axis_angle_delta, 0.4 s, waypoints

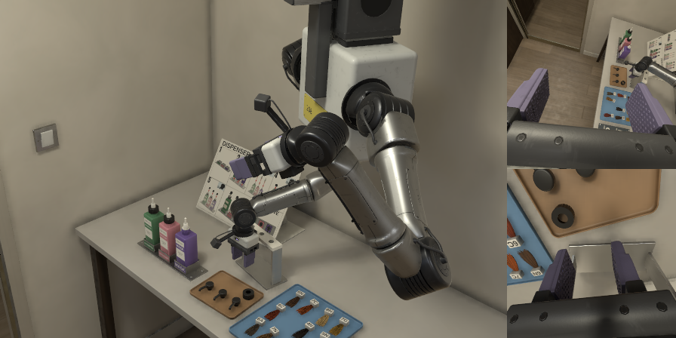R 230 -208 125, 0 0 -100, 40 -92 0, 46. L 389 354 779, 43 -75 -51, -86 -51 3, 94. Base. Camera 744 1351 1313, -29 -84 -46, -95 33 1

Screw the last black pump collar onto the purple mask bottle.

right position: -0.3 5.0 -7.0; rotation: -0.03 0.00 1.00 6.0
left position: 0.0 0.0 0.0
base: 0.0 0.0 0.0
